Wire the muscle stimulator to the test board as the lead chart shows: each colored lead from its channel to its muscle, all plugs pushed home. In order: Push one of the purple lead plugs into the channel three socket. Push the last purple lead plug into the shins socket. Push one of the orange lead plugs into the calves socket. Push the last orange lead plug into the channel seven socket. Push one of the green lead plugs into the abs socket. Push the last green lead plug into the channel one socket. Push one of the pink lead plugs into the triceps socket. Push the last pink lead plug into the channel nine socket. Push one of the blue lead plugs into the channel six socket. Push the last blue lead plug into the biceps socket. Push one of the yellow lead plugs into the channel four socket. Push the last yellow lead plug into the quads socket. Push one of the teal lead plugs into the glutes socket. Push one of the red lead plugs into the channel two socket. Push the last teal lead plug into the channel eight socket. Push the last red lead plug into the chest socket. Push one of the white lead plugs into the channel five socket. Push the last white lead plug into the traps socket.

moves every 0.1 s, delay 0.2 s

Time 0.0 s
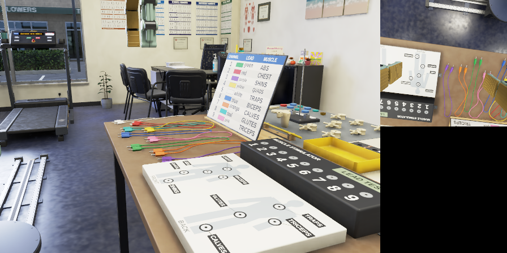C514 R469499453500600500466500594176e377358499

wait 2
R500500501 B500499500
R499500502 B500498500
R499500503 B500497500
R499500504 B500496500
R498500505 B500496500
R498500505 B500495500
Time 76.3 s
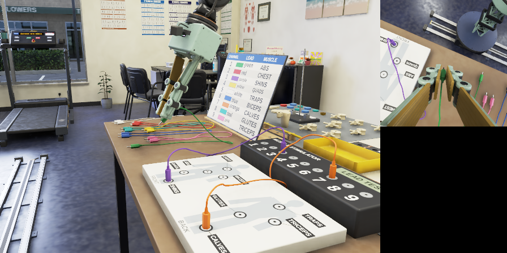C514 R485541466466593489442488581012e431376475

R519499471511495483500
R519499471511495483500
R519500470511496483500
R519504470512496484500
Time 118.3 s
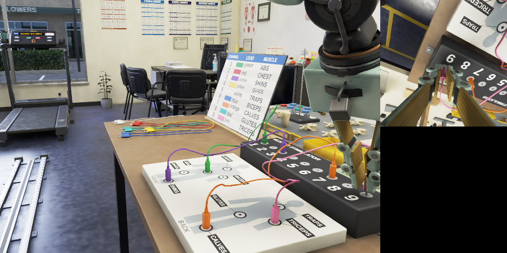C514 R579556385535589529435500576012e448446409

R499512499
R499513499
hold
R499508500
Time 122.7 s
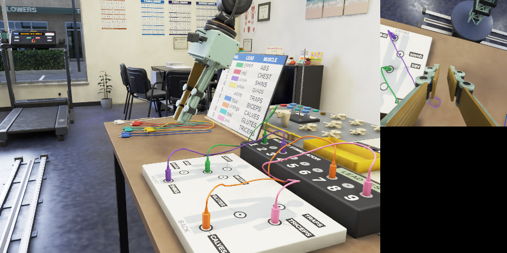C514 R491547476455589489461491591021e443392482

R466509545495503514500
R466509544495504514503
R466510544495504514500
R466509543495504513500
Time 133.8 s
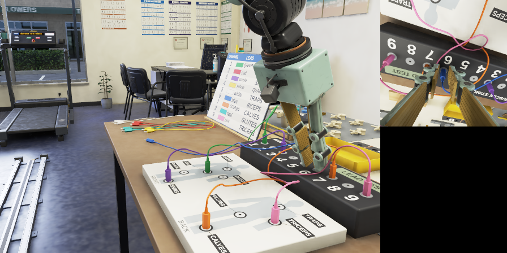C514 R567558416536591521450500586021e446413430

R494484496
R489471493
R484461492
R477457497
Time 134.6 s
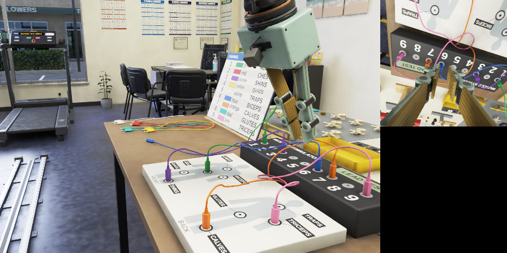C514 R556538414537591521451500587021e433390431

R467502538502508518500
R469506538502510520500
R469507539502510520500
R469508539502509520500
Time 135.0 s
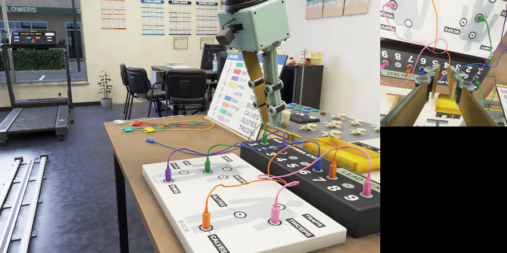C514 R542536428523595519461491592021e432384441

R470509538502509520500
R470510538502509521500
R470509539502510520500
R470510539503510520500
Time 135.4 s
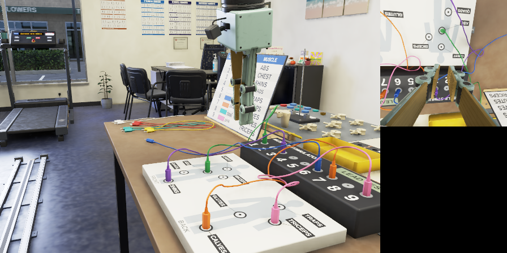C514 R529539444502598520478481596021e436386449

R469510538503510520500
R469511538503509520500
R469510538503509519500
R470510538503510519500
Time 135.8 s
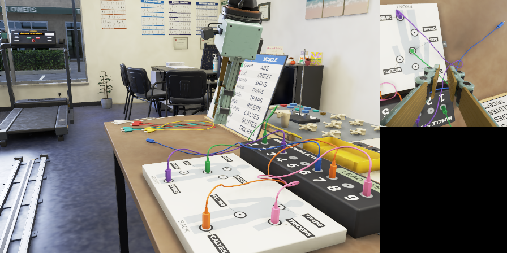C514 R517542459480595523498476597021e441392456

R469510538503510520500
R469511537503510520500
R469511538503510519500
R468511538503510519500
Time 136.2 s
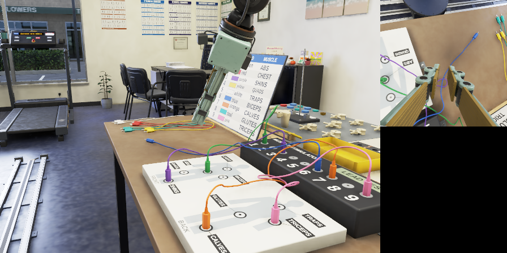C514 R506546472463588529516475596021e445398460

R468511537503510519503
R468512537504510519500
R468512537504511519500
R468513537503511519500
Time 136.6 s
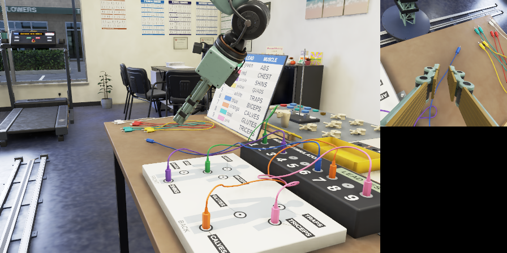C514 R491550489446575538537481591021e451408465

R468514536503511519500
R469516535504511519500
R472517532504510519500
R477518526503509516500
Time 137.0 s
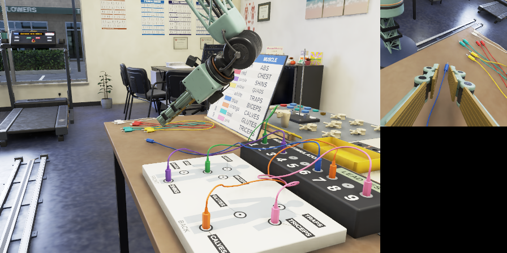C514 R478556504435559549554490584024e456419468

R482518521502508513500
R488515513502505508500
R493513507
R497507503
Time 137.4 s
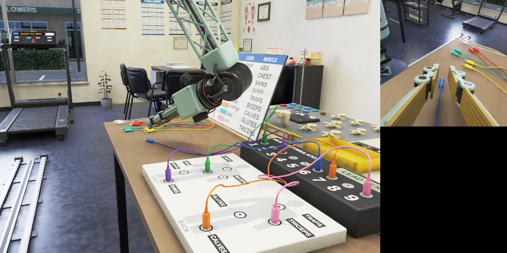C514 R470562513431545557563499577024e459428469

R499502501
hold
hold
R500507500500500500497
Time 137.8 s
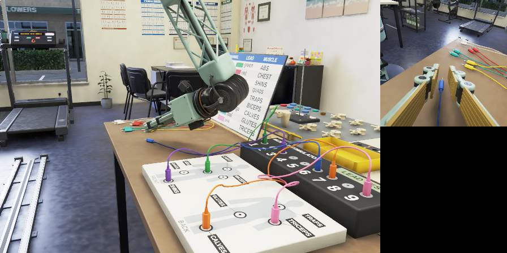C514 R468565515431542559565500576024e460432469

R500513501
R500520501
R500521500500499500500
R500519500
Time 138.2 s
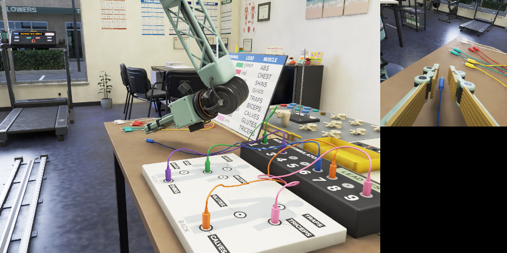C514 R468569516431542559565500576021e462436470

R500513500
R500505500
hold
hold
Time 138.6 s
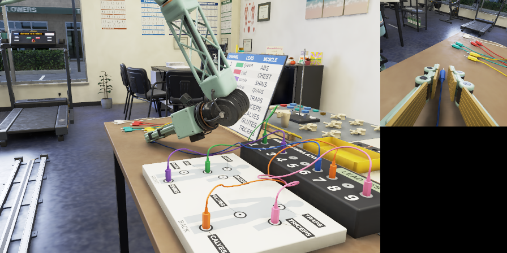C514 R468575515430541558564500577021e463441470

hold
hold
R500500500500500500490
R500500500500500500490
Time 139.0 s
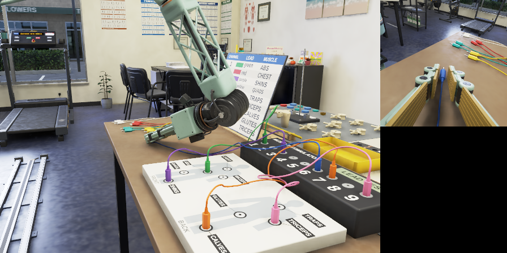C514 R468575516430542558564500577021e463441470

R500500500500500500490
hold
R500500500500500500487
hold
hold
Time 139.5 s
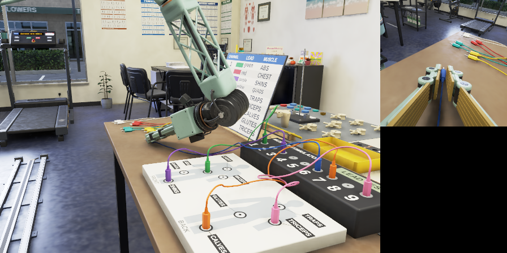C514 R468575516430542558564500577013e463441470

hold
R501493499
R502484497
R504472493500500498500
R506464491500499497500
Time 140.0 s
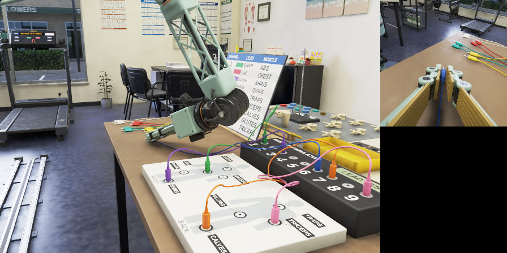C514 R468572515430542558564500577012e462438469

R508460487499496493500
R510460485498492490500
R513462481498490487500
R516466479498489485500
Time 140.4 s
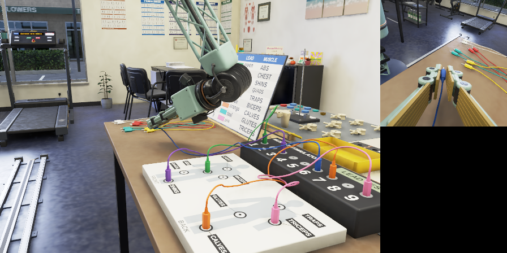C514 R471557510433549555561494579012e457421468

R517471475499489484500
R517476472498490483500
R518482469498490483500
R519486468497490483500
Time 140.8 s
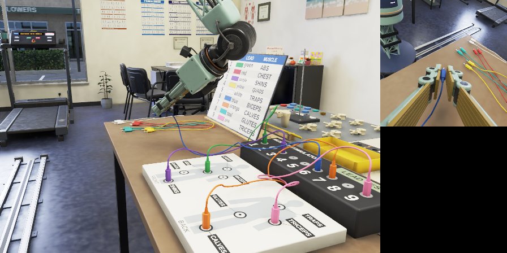C514 R478545500439565545546483587012e449404468

R520491467497490483500
R519493467497490483500
R519495467497490483500
R518496467497490483500
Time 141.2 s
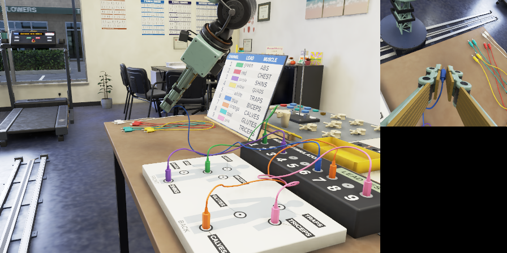C514 R486540486450579536529476592012e442393464

R518497466497490482500
R518497466497490482500
R518497466497490482500
R517497466497490482500
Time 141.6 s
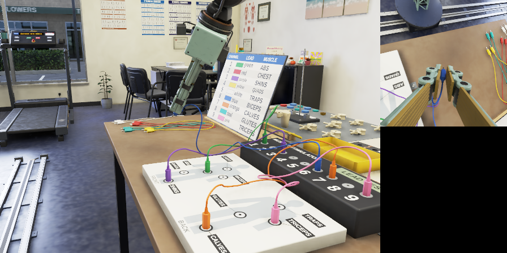C514 R493538473466589529510473596012e436384460

R517497466497491482500
R517498466497491482500
R516499465497491482500
R516499465497491482500
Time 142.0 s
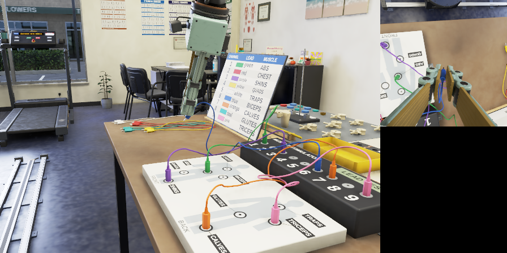C514 R500537459484596523491475596012e429376455

R516500465497491482500
R516502465498491482500
R516504465498491482500
R516507465498491482500
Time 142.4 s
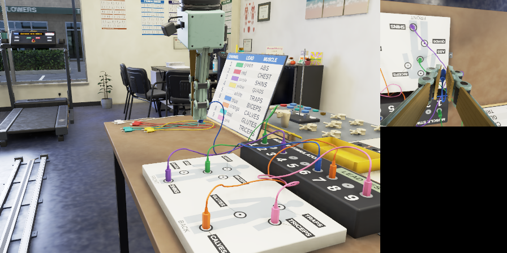C514 R506537446502598520474481595012e424371450

R514512468498492483500
R512515471498492485500
R509519476498493486500
R507524481499495488500
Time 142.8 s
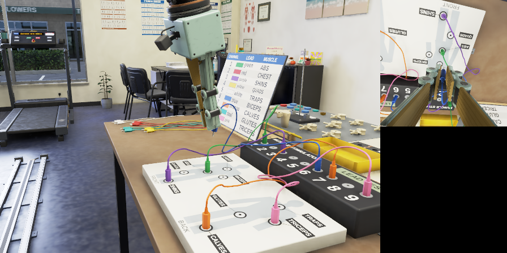C514 R513541431524595520457491590012e420371439

R505528485499496490500
R503530490499497493500
R501529495499499496500
R500524499
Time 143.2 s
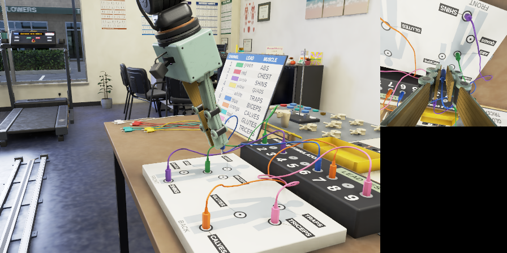C514 R515552425535591521450499587012e423377431

R500516501500500499500
R500508501
hold
R500501500
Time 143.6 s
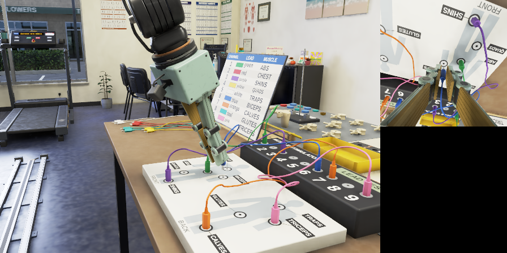C514 R515559425537591521450500586012e427382430

hold
hold
R501503500
R501506500
R501508500
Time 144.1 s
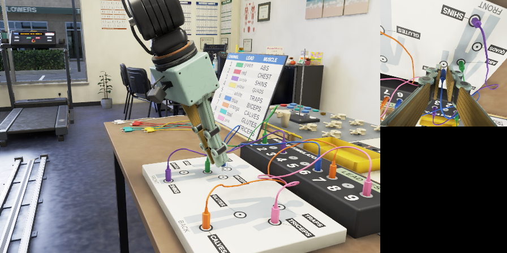C514 R515559425536591521450500586012e427382430

R500507500
R500505500
R500505500
R500505500
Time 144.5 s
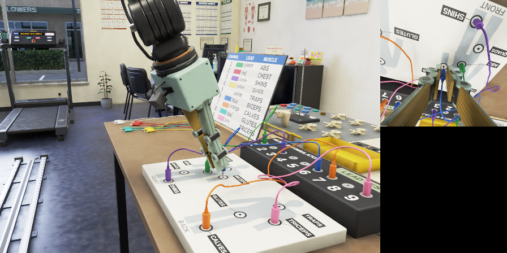C514 R515562425536591521450500586012e428384429

R500505500
hold
hold
hold
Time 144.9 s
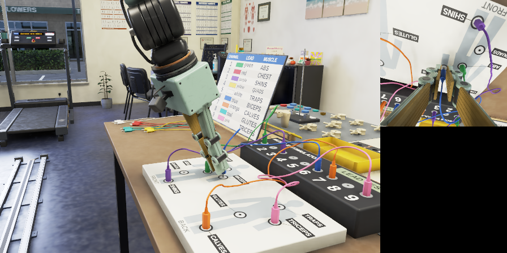C514 R515564425537590521450500586012e429385429

R500505500
R499507500
R499509500
R499508500
R499509500
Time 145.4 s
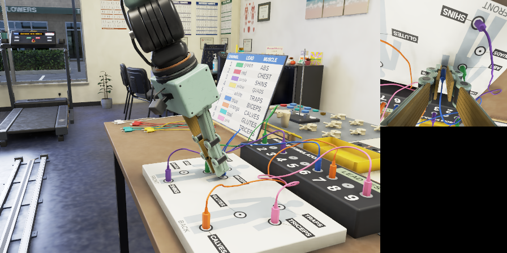C514 R515565425537590522450500586012e429386428

R499510500
hold
hold
hold
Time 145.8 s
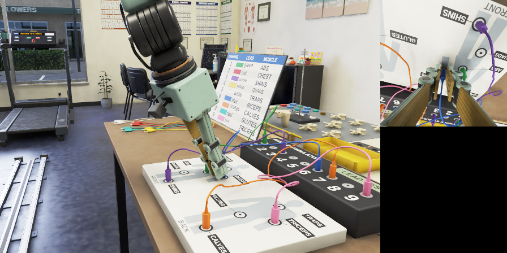C514 R515566425538590522450500586012e430388428

R499502500
R500500500499500501510
R500500500499500501508
hold
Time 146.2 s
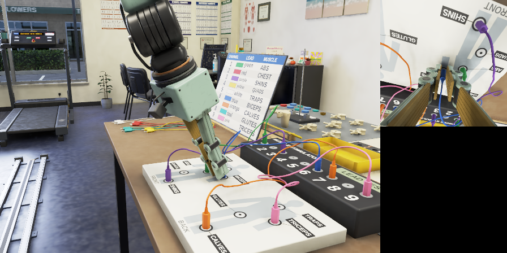C514 R515566425537590522450500586014e430387428

hold
R499498500
R497492498
R494484496
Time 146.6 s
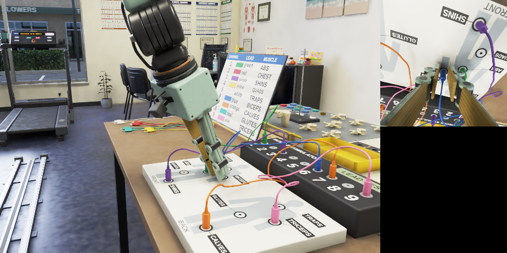C514 R515566424537591521450500586021e430387428

R488471493
R483461493
R478455500
R475459511500500502500
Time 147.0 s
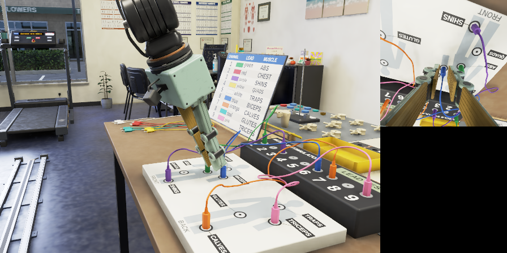C514 R511555422537590521450501586021e423378429

R474473529498500505500
R476485543496500508500
R481496547495500511500
R486501541495500512500
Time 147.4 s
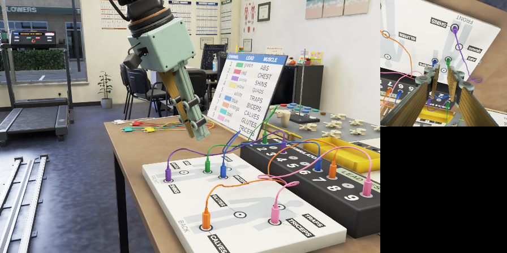C514 R501543432534592518450501587021e414364438

R489503536495499512500
R489504537495499511500
R488504538494500511500
R488505540494500512500
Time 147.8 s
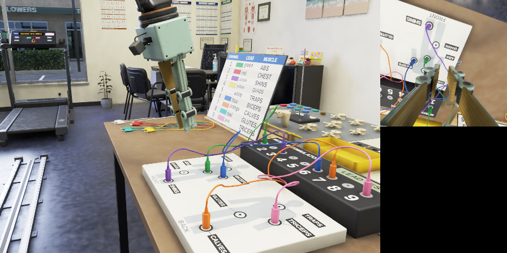C514 R496543448520597511450500587021e416362453

R488506546493500514500
R486506552492500515500
R485507556491500516500
R484507556491500516500
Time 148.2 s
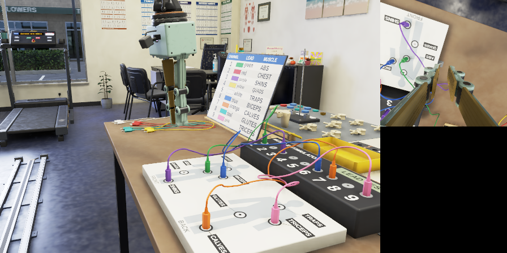C514 R490545466503600502450500587021e420364470

R484508557491500516500
R484508557492501516500
R484508556492501516500
R484509556492500517500
